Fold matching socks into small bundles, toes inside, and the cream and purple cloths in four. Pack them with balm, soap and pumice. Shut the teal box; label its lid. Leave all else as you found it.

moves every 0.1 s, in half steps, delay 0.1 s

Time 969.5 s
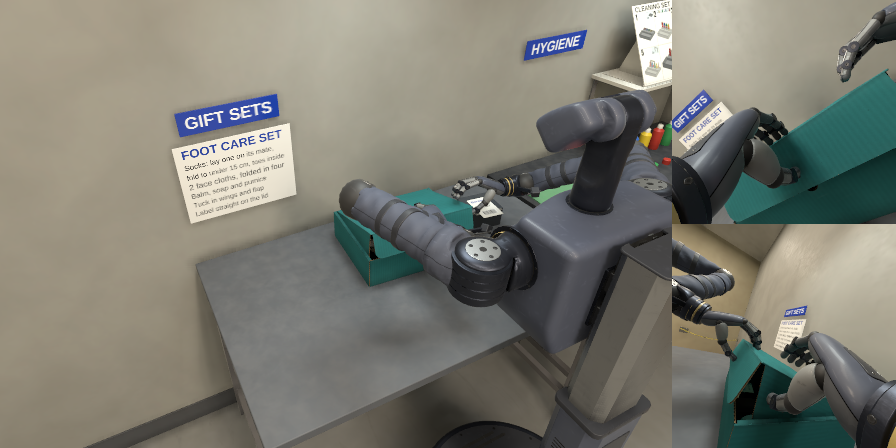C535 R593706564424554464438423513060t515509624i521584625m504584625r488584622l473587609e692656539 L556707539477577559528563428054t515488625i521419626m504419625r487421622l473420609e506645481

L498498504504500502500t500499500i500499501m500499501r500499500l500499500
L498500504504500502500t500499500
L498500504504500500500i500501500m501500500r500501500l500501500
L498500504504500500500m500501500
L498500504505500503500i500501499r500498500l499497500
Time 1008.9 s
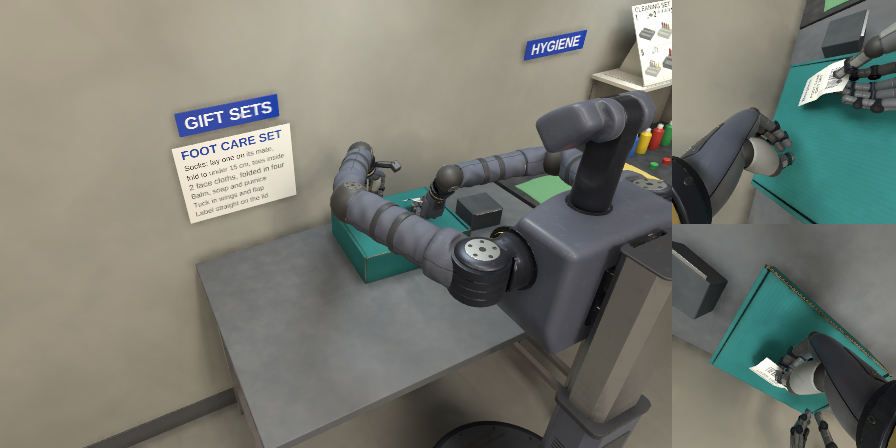C535 R561704568469534589511594468000t516543624i521554625m504553625r488549622l472550609e644658544 L523704571497600492457491410006t515464624i521443625m504443626r488442622l472440609e501644477

R457508488
R464508491
R470506492
R478504491
R485504495
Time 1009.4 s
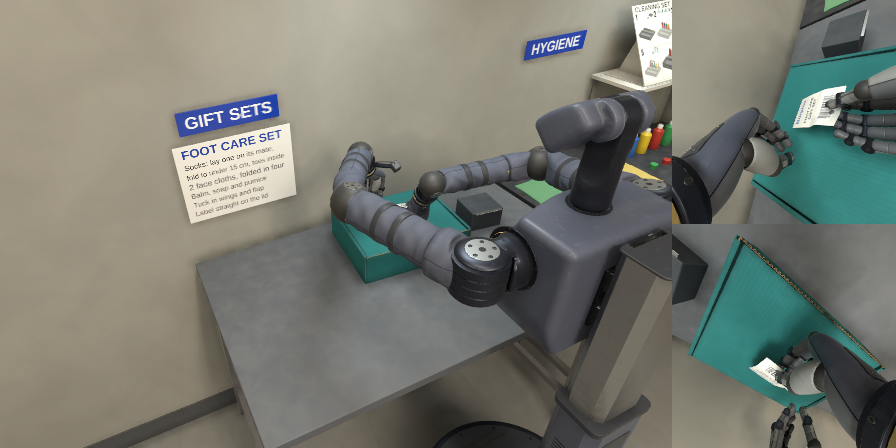C535 R548706564468534589512594468000t516543624i521554625m504553625r488549622l472550609e633660541 L523704571497600492457491410006t515464624i521443625m504443626r488442622l472440609e501644477

R492502498
hold
hold
hold
R500502500
R500504500501498498500
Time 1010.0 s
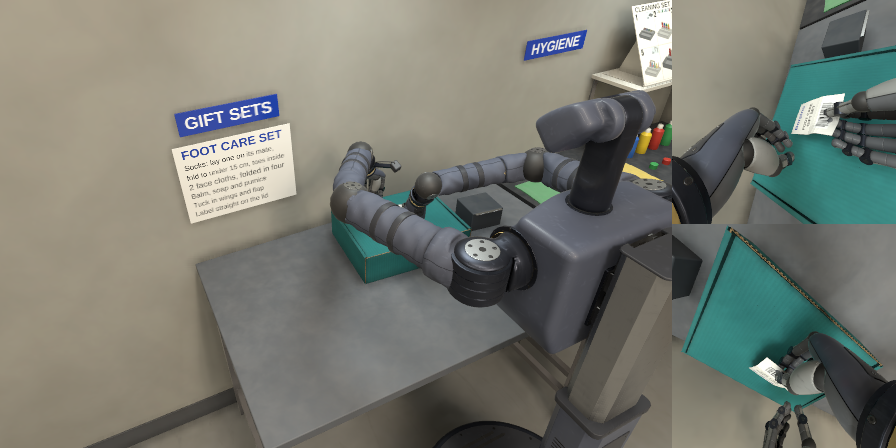C535 R546707563468534588512594468000t516543624i521554625m504553625r488549622l472550609e631660540 L523704571497600492457491410006t515464624i521443625m504443626r488442622l472440609e501644477

R500506500
R499508502502500496500
R499510502501500494500
R500510500500498496500
R501510498502498496500
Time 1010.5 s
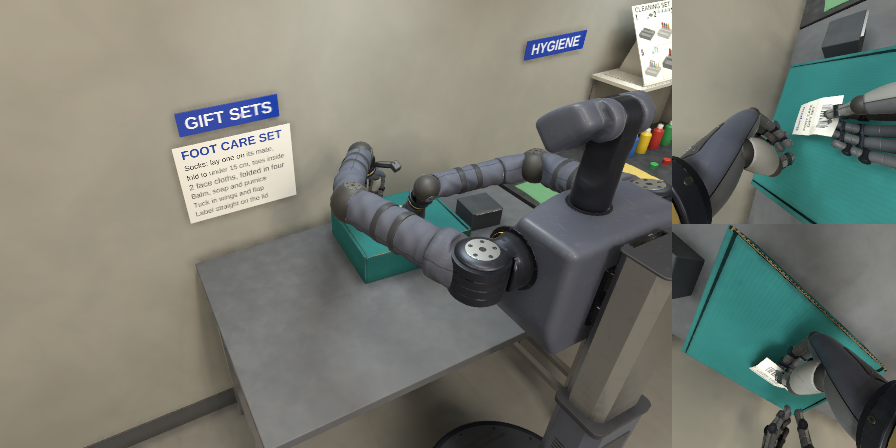C535 R545708564468534589515594469000t516543624i521554625m504553625r488549622l472550609e630660540 L523704571497600492457491410006t515464624i521443625m504443626r488442622l472440609e501644477

R500510500503498495500
R500510500500498496500
R501508498497500496500
R502508496496500498500
R502508496496500498500
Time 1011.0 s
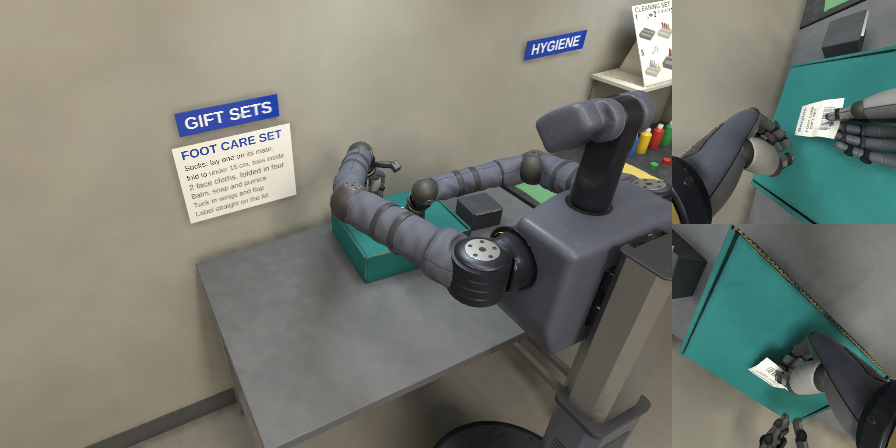C535 R545711564468535588519593469000t516543624i521554625m504553625r488549622l472550609e629661539 L523704571497600492457491410006t515464624i521443625m504443626r488442622l472440609e501644477

R504508497495500497500
R502506496495500497500
R501506498495502497500e500494500
R501506498494502499500
R501504498494500499500
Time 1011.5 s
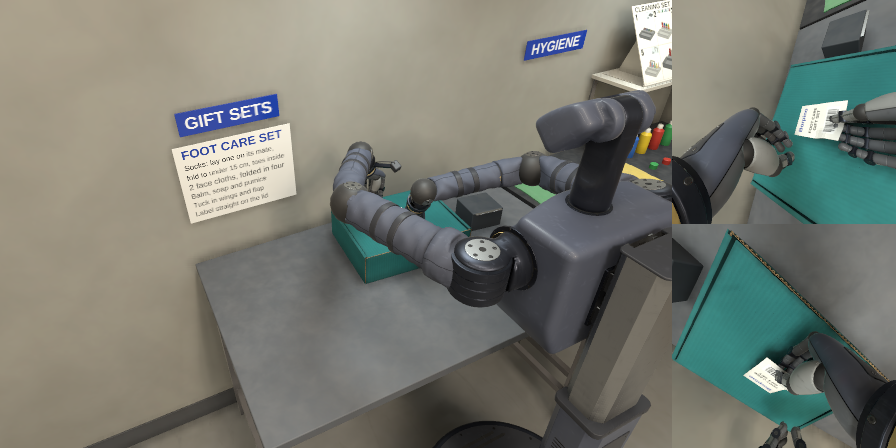C535 R546714563470540586521591465000t516543624i521554625m504553625r488549622l472550609e628662539 L523704571497600492457491410006t515464624i521443625m504443626r488442622l472440609e501644477

R501504498495500497500
R500502500496500498500
R501502498496500498500
hold
R500502500
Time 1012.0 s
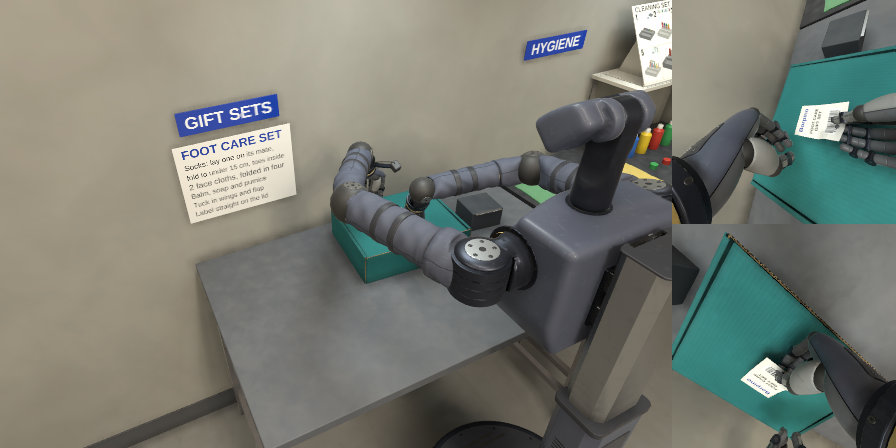C535 R546715562470545585522589461000t516543624i521554625m504553625r488549622l472550609e628662539 L523704571497600492457491410006t515464624i521443625m504443626r488442622l472440609e501644477

hold
hold
hold
L505500503
L510502507500498500500
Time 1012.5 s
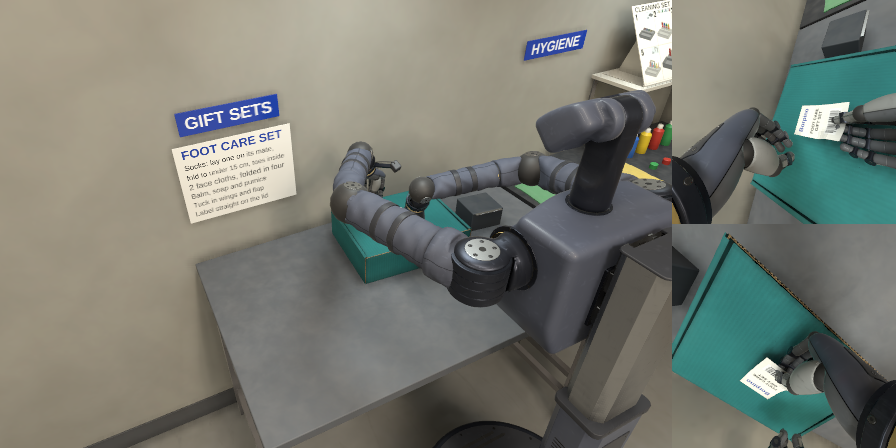C535 R546715562471545584522589461000t516543624i521554625m504553625r488549622l472550609e628662539 L523704571497600492457491410006t515464624i521443625m504443626r488442622l472440609e501644477

L515506510499494502500
L519508511499492502500
L522508515497492501500
L522512515497492501500
L522514513497492501500
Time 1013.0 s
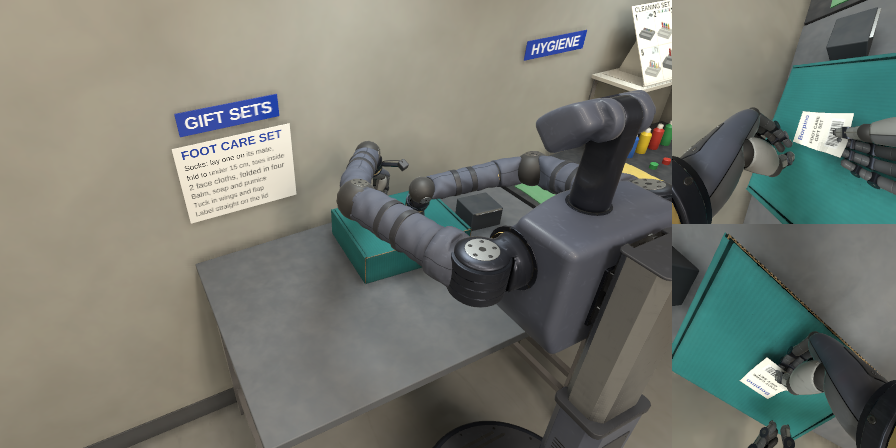C535 R546715562471545584522589461000t516543624i521554625m504553625r488549622l472550609e628662539 L528706575497599490462489408006t515464624i521443625m504443626r488442622l472440609e504645480

L521514512499492502500
L521516512499492502500
L517516511497492501500e521498517
L518518509497492501500
L516516508499492502500
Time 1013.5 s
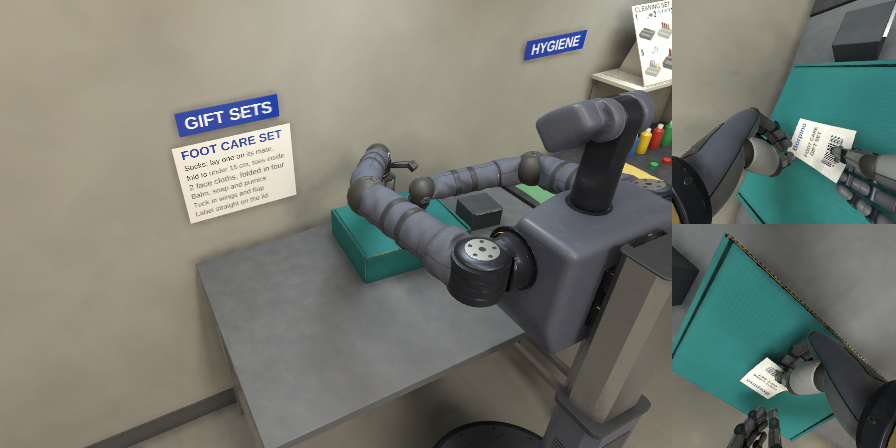C535 R546715562471545584522589461000t516543624i521554625m504553625r488549622l472550609e628662539 L533711578496599488470487406006t515464624i521443625m504443626r488442622l472440609e510645485

L514520507499494502500
L514520507
L513522504
L509520504
L507516504
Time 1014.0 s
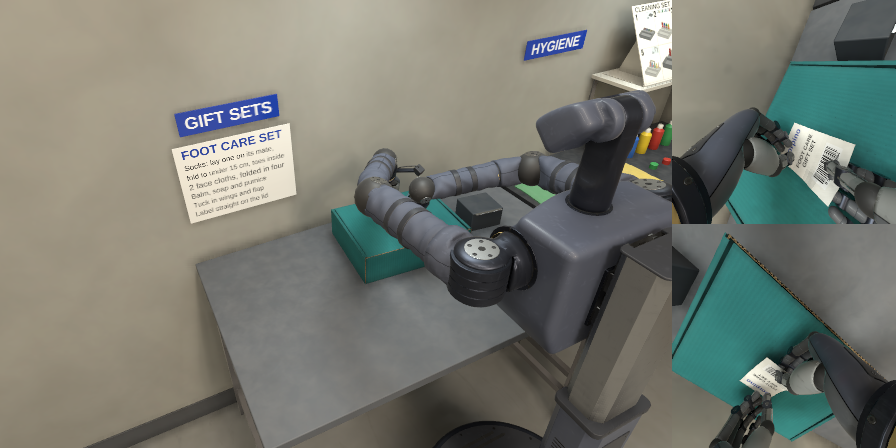C535 R546715562471545584522589461000t516543624i521554625m504553625r488549622l472550609e628662539 L537717580496599487473486405006t515464624i521443625m504443626r488442622l472440609e515648488

L504512502
Rt502515494i499487495
hold
hold
hold
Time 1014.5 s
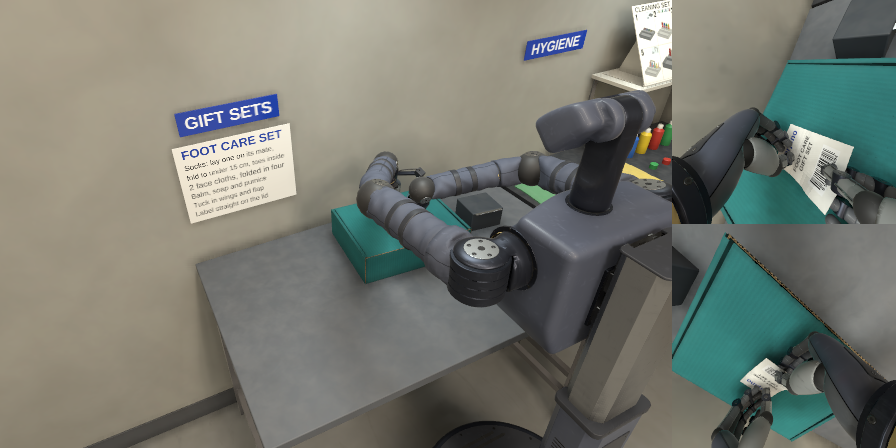C535 R546715562471545584522589461000t516543624i521553625m504553625r488549622l472550609e628662539 L538719580496599487473486405006t515464624i521443625m504443626r488442622l472440609e516650488

hold
L500500500
L500502500
hold
L503502499
hold
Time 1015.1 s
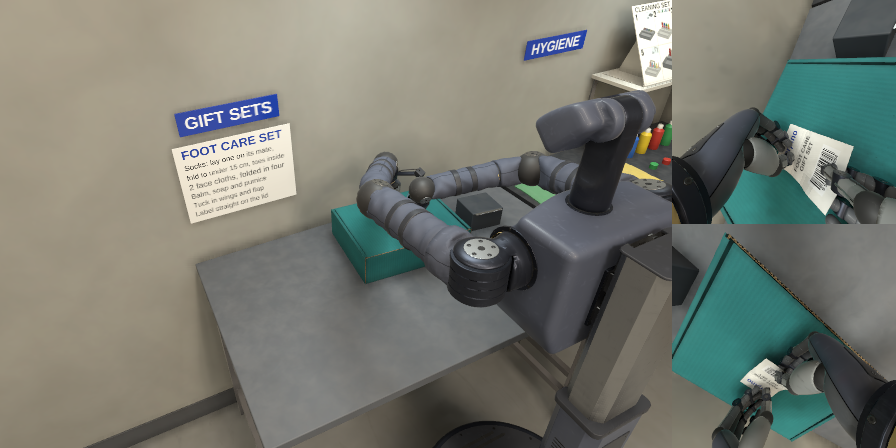C535 R546715562471545584522589461000t516543624i521553625m504553625r488549622l472550609e628662539 L538719580496599487473486405006t515464624i521443625m504443626r488442622l472440609e516650488

L500502500
hold
L500502500
hold
hold
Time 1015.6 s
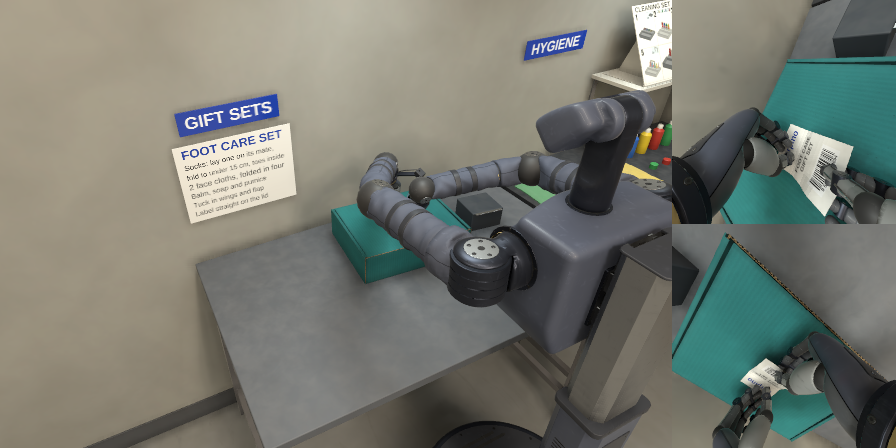C535 R546715562471545584522589461000t516543624i521553625m504553625r488549622l472550609e628662539 L538720580496599487473486405006t515464624i521443625m504443626r488442622l472440609e516650488

Rt501512496i499491496m500495498
R500498500t500504499i500497499m500498499
Rt500499500i500501500m500501500r500501500l500501500 L501502498
Rt500498500i500503500m500502500r500503500l500503500 Li500499501
Rt500497500i500504500m500504500r500504500l500504500 L500502500
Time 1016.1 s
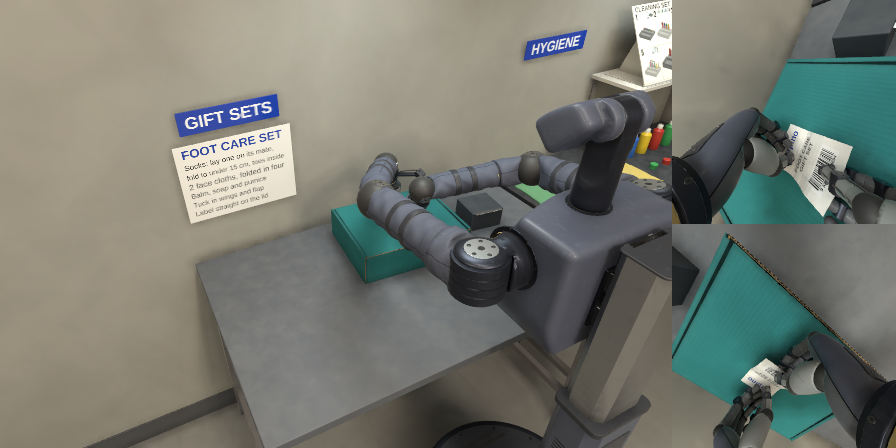C535 R546715562471545584522589461000t516541625i521554625m504554625r488549622l472551609e628662539 L538720580496599487473486405006t515464624i521443625m504443626r488442622l472440609e516650488

Rt500496500i500504500m500504500r500505500l500505500
Rt500492500i500508500m500507500r500511500l500510500 L500504500i500499500
Ri500507500r500509500
Ri500506500l500507500
Ri500504500
